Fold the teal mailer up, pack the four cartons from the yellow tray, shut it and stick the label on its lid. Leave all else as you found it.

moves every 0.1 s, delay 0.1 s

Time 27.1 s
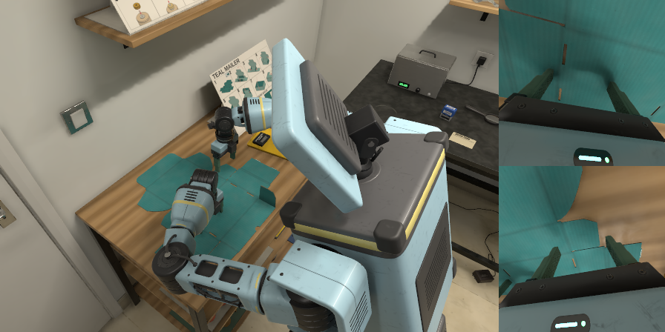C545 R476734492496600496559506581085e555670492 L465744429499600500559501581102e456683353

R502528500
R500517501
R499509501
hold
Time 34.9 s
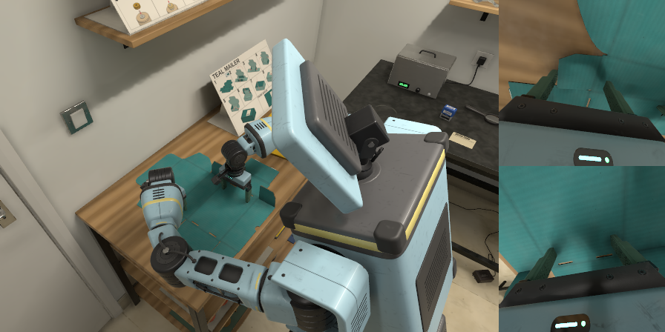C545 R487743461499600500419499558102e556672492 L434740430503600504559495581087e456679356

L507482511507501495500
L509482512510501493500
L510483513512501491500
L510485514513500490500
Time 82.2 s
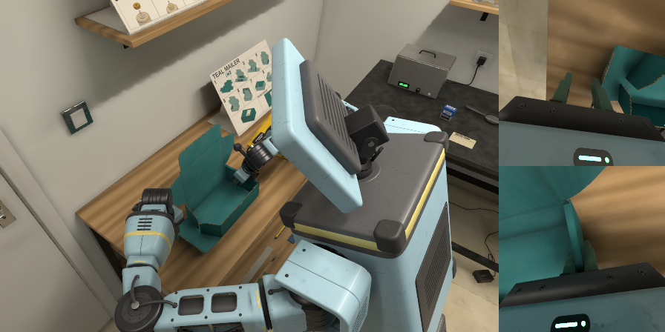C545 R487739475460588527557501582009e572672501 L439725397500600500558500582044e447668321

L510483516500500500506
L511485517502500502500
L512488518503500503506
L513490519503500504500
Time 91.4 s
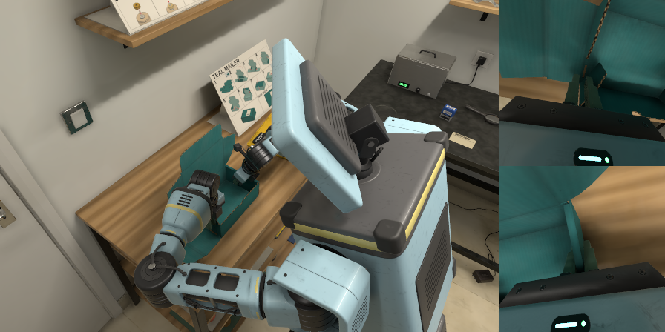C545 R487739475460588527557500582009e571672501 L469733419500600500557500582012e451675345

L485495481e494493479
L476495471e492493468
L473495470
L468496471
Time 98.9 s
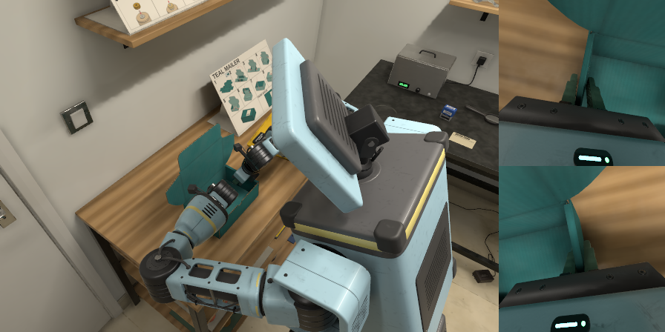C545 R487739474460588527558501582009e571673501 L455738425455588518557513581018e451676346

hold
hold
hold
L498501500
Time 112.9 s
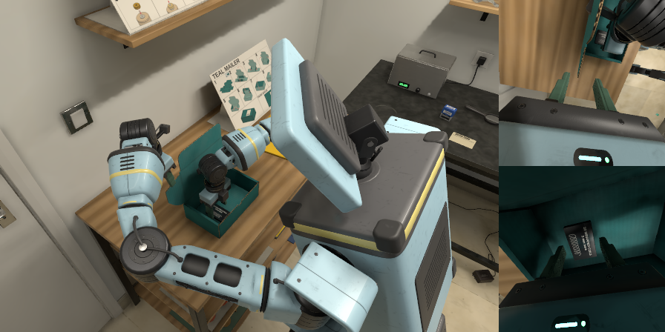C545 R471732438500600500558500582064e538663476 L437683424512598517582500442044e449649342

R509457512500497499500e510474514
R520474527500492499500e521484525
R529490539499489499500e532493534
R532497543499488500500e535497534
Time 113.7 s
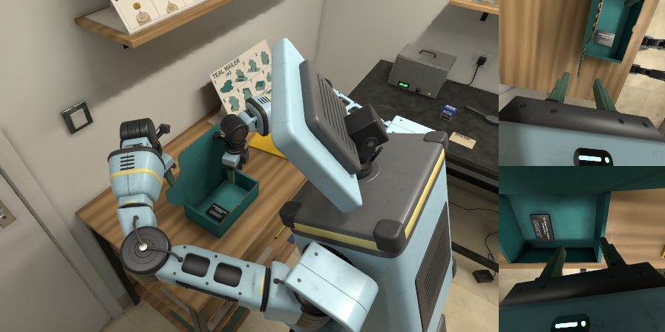C545 R491716465499600500534500594064e564654499 L437683424512598517582500442044e449649342

R532500543499488499500e542500520
R532500543499488499500e542500517
R531501543500486500500e541501514
R530503542500484500500e538502511
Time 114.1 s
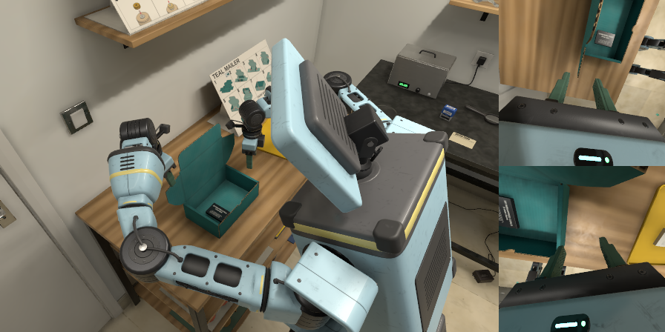C545 R505716484500600500516500599064e582655506 L437683424512598517582500442044e449649342

R527505541500483499503e534502508
R523506537500482499500e527502505
R519507533500482500500
R517508530500482500500
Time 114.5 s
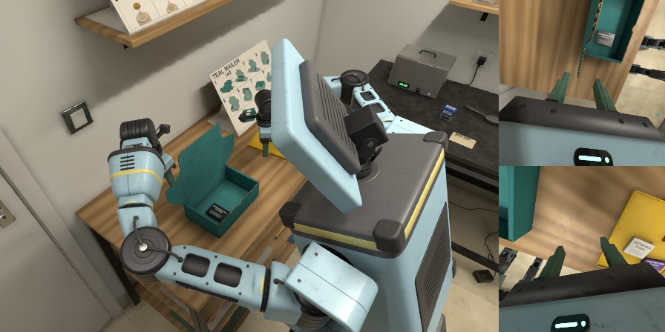C545 R517718501500600500490500599067e594656509 L437683424512598517582500442044e449649342

R516509528500481500500
R515508528500481500500
R515508528500481500504
R515508528500481500500
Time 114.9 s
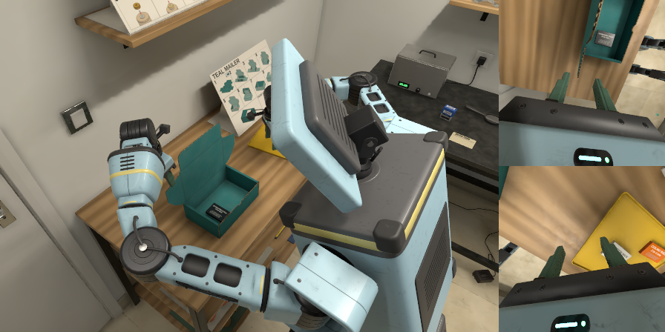C545 R524722513500600500462500593067e601658509 L437683424512598517582500442044e449649342

R515508528500482500500
R514508528500482500500e509500500
R515509528500481500504e508499500
R515508528500481500500
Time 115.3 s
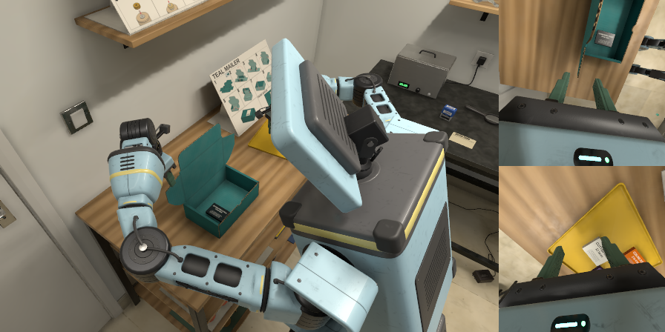C545 R530725526500600500438500579075e605659509 L437683424512598517582500442044e449649342

R515508528500481500500
R515508528500481500500
R512506521500486500500
R505503510
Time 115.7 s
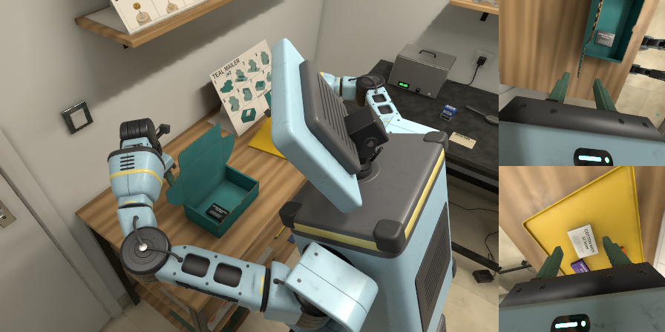C545 R537729538500600499419501559075e608660509 L437683424512598517582500442044e449649342

R500500502501498500500
hold
R500500500
R501510500500500500503
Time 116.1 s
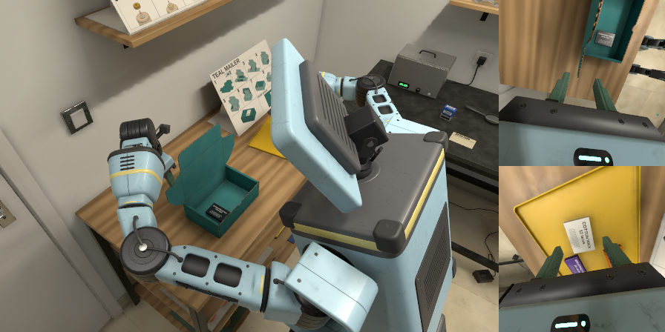C545 R537729539500600500417500556075e608660509 L437683423512598517582500442044e449649342

R503527500
R503534499500499500500
R501529500
R500519500
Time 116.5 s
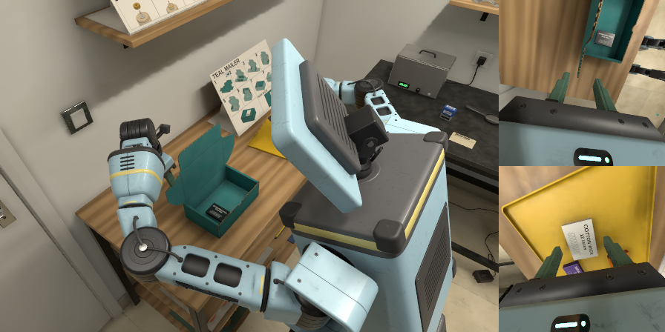C545 R538740539500600500416500555078e606665509 L437683424512598517582500442044e449649342

R500508500
hold
R500501500500500500497
hold
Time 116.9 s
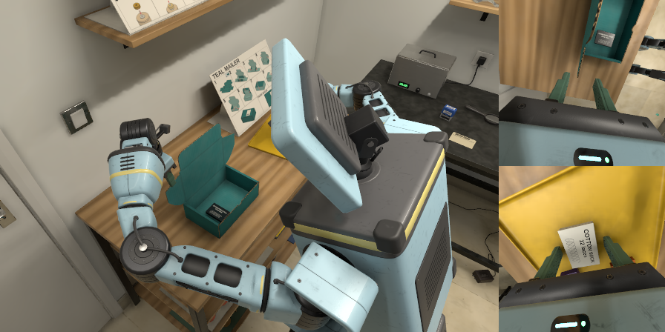C545 R538743539500600501416500555077e606666509 L437683423512598517582500442044e449649342

R501501500500500500497
hold
R500501500499500500497
Re498497500
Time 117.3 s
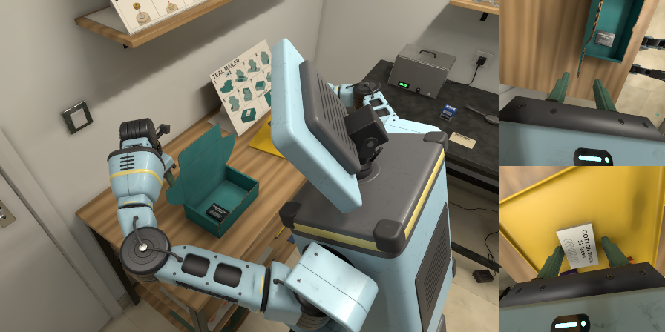C545 R538743539499600501416499555069e606666509 L437683423512598517582500442044e449649342

R500501500500500499497
hold
R500501500500500500497
hold
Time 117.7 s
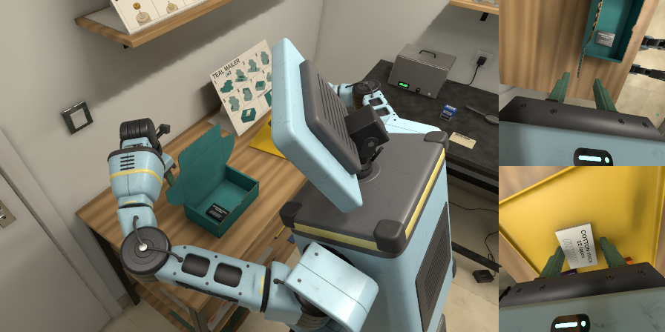C545 R538743539500600500416499555062e606665509 L437683423512598517582500442044e449649342

R501501500500500499497
hold
R500501500500500500497
hold
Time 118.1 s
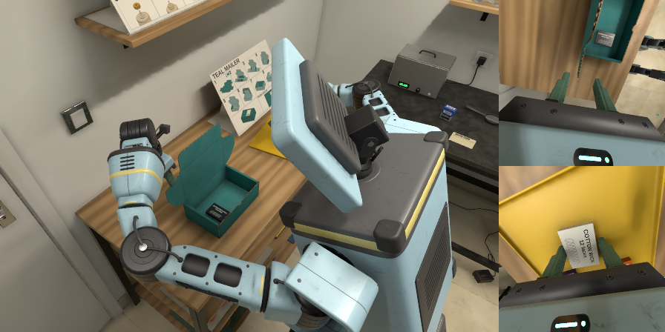C545 R538743539500600501416500555057e606665509 L437683423512598517582500442044e449649342

R500501500499500500497
hold
R500501500500500499497
hold
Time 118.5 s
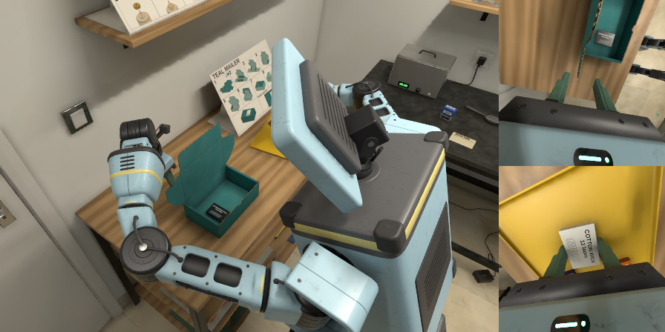C545 R538743539499600500416499555054e606665509 L437683423512598517582500442044e449649342

R501501499500500500497
hold
R501501500500500499497
hold
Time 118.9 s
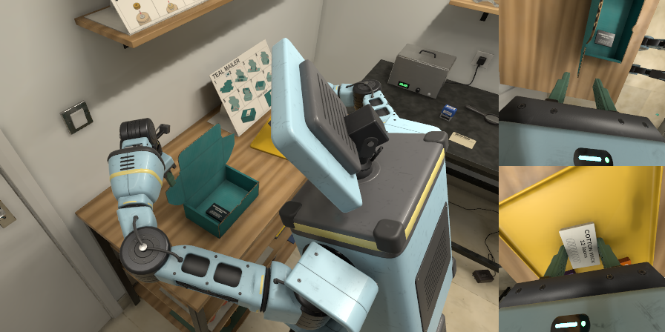C545 R538743539499600500416499555054e606665509 L437683424512598517582500442044e449649342

R500501500
R499489499500503500500
R498468498500507500500
R494459492500512500500
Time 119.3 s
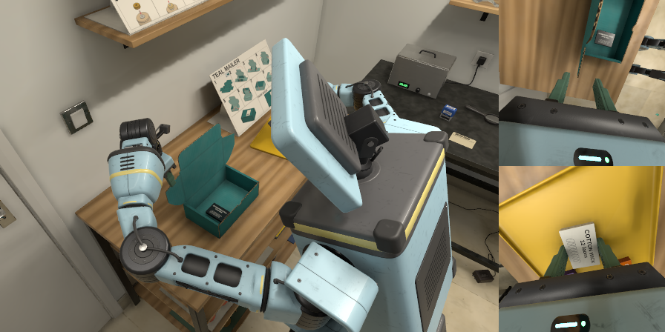C545 R538740538500600500418500557053e607663509 L437683424512598517582500442044e449649342

R490468482500516500500
R486480475500517500500
R484487472500518499500e491492501
R483491471500518499500
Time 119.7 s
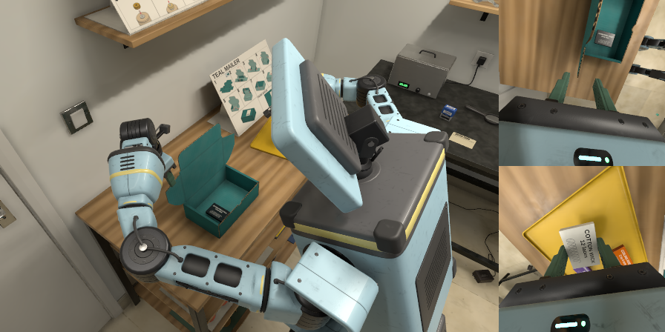C545 R533727530499600501434499575053e606659509 L437683424512598517582500442044e449649342

R483491470500518500500
R484490470500518500500
R484491471500518500500 L500500500
R484492471500518500500
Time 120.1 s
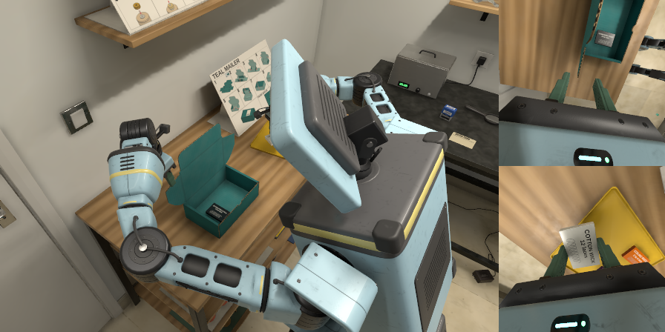C545 R526723517500600501457499590053e602658509 L437683424512598517582500442044e449649342

R484492470500519500500
R483491470500519500500e483494498
R483491470500518500500e482493498
R482492470500518500500e479495497
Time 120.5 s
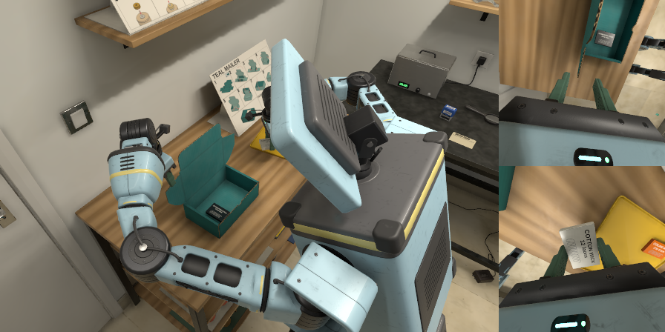C545 R519719504500600501483499599053e594655509 L437683424512598517582500442044e449648342

R481494468499518500500e479498497
R477493465500518501500e474497495
R475497462500518500500e469499493
R471497461500518500500e465498490
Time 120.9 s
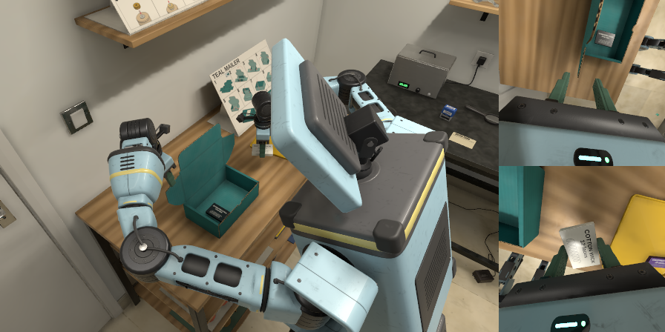C545 R511717492500600500507500600053e587655508 L437683424512598517582500442044e449649343

R470499459500517500500e462499487
R469500458500517500500e460500484
R468500458500517500500e460500481
R468500459500517500500e460501478
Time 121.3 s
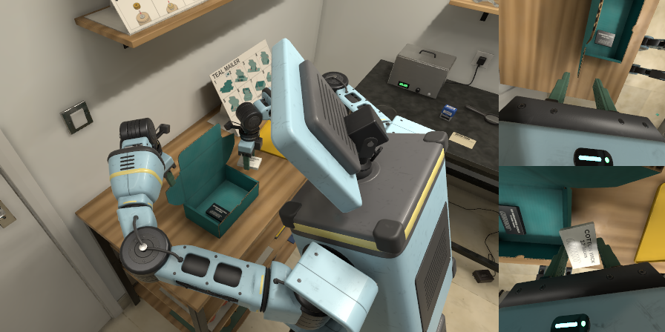C545 R496716472500600500536500593053e565654500 L437683424512598517582500442044e449649342

R468502458500517501500e462501476
R475514465500514501500
R484531478500509501500
R493545490500504500500
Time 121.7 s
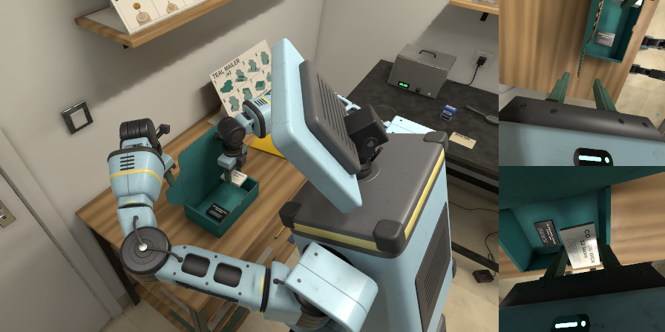C545 R484720455500600500556500583053e551658491 L437683423512598517582500442044e449649342

R498551497
R499544500e497521495
R500533501
R500519500
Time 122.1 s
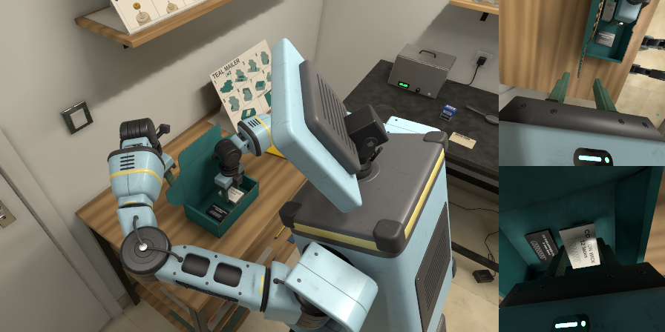C545 R483740454500600500558500582053e549668488 L437683424512598517582500442044e449649342

R501508500
hold
hold
hold
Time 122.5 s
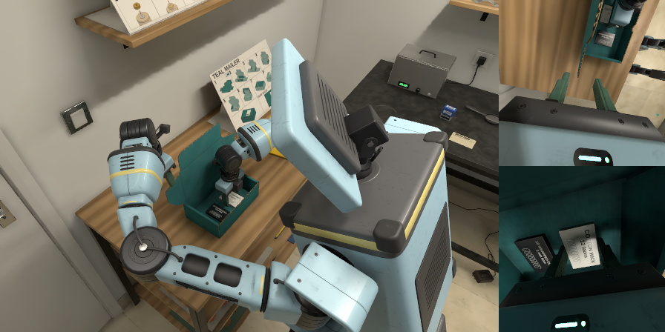C545 R483743454500600500558500582053e550669488 L437683424512598517582500442044e449649342

hold
hold
R500499500
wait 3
R500500500500501500517
hold
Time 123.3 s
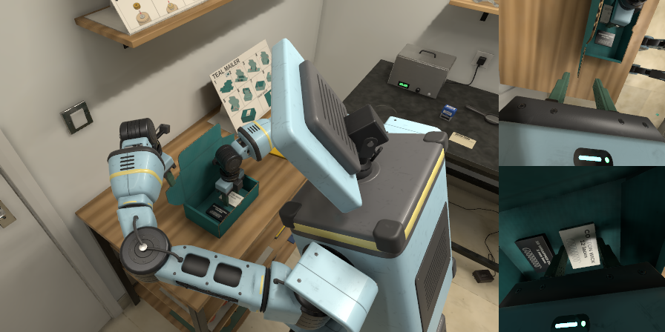C545 R483743454500600500558500581061e550669488 L437683424512598517582500442044e449649342

hold
hold
R500488500
R500467500
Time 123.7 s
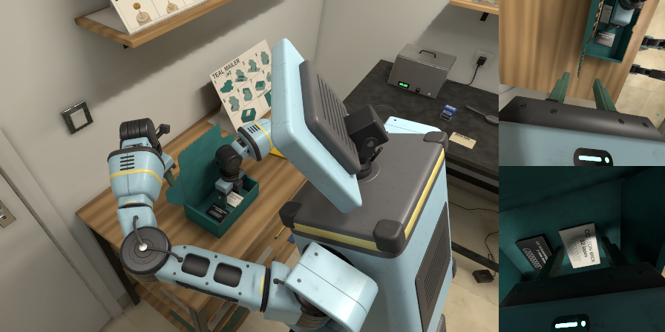C545 R483741454500600500558500581070e550668489 L437683424512598517582500442044e449649342

R500451500
R500448500e502470504
R506456508500496500500
R516469521500490500500
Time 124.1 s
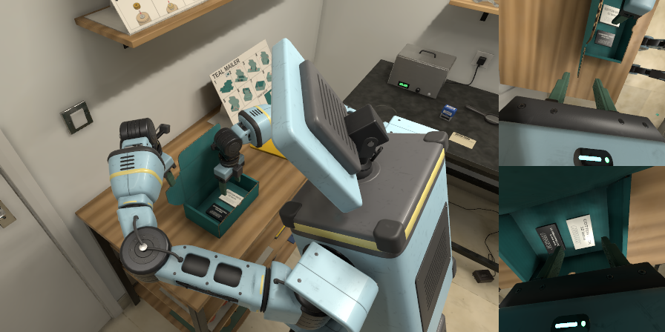C545 R484720455499600500556500583070e552657491 L437683423512598517582500442044e449648342

R525483533500486499500
R529492539500483499500
R530499540499482500500
R531501540500482500500e538498519
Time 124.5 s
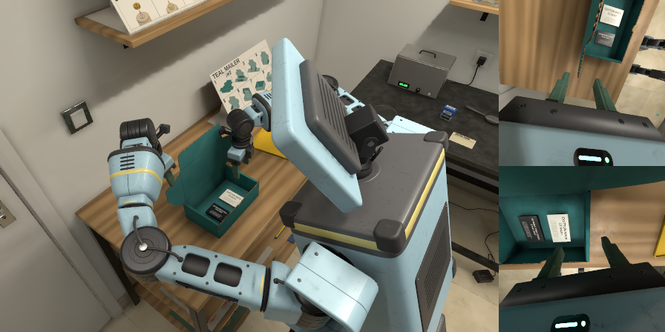C545 R496716471499600500535500594070e567655501 L437683424512598517582500442044e449649342

R530501541500482499500e537497516
R529500541500482499500e538499514
R528501540500482500500e536501511
R525502540500482500500e531501508
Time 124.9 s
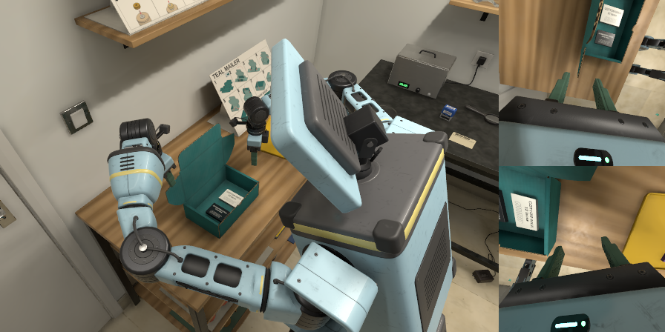C545 R509716489499600500508500600070e584655507 L437683424512598517582500442044e449649342

R521504540500482499500e528502506
R517506540500482499500e521503504
R514506541500482500500e518503503
R512507541500482500500e514503502
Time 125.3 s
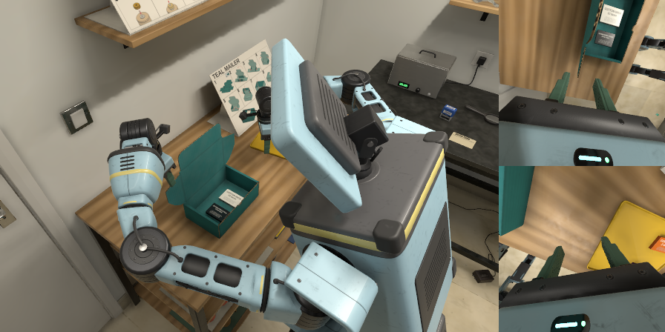C545 R517718506500600500481500598070e594656509 L437683424512598517582500442044e449649342

R512507540500482500497e510503501
R511507540500482500500
R511507540500482500500
R512508540500482500500
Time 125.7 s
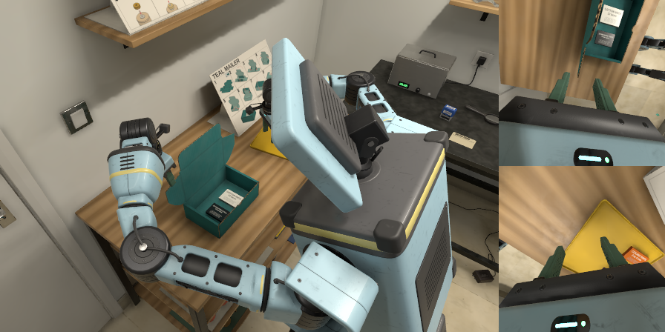C545 R522721524500600500455500590067e597657509 L437683424512598517582500442044e449649342

R512507541500482500500
R511507541500482500500
R511507540500482500500
R511507540501482501500e493501500
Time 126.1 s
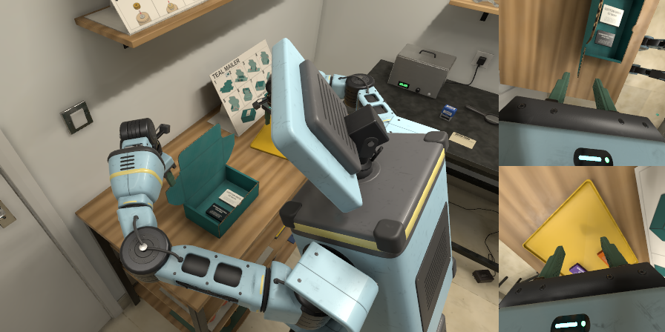C545 R527724542500600499433501574067e596660509 L437683424512598517582500442044e449649342

R511506540501482501500
R511506541501481500500
R510506538500482500500
R508506533500485500500
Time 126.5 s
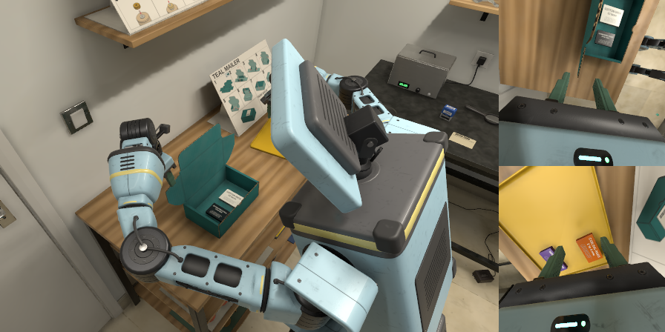C545 R532727559500600500416500554067e590662508 L437683424512598517582500442044e449649342

R507505530501487500500
R505503520501491500500
hold
hold
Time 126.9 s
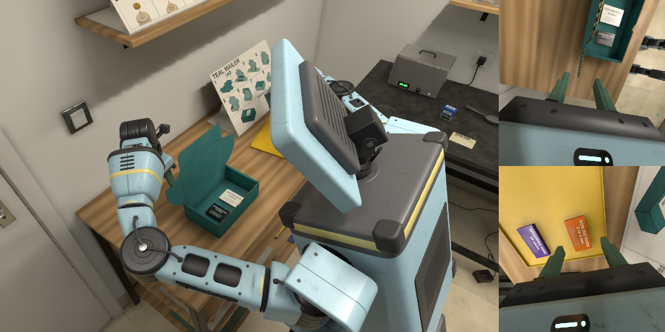C545 R535729567500600500409500542067e581664506 L437683424512598517582500442044e449649342

R502517498500498500500
R505534496500496500500
R504535497
R501524500
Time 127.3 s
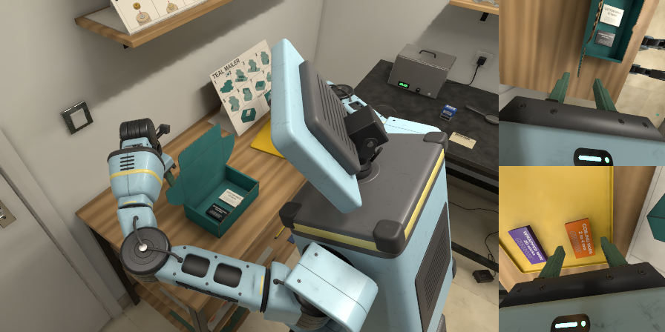C545 R536740566500600500408500539067e581670505 L437683424512598517582500442044e449649342

R499513500
hold
hold
R501500500500500500497
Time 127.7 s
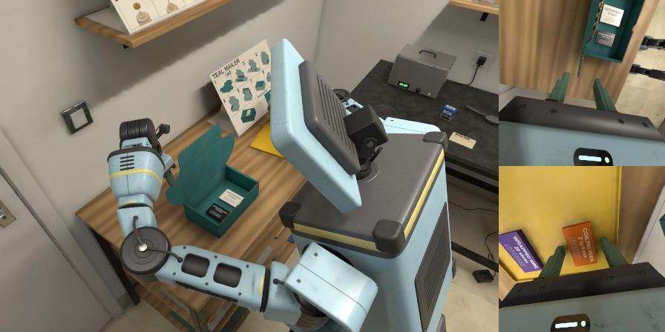C545 R536743566500600500408500539067e579672504 L437683424512598517582500442044e449649342

hold
R500500500500500500497
R499500500500500500497
R500500500500500500497
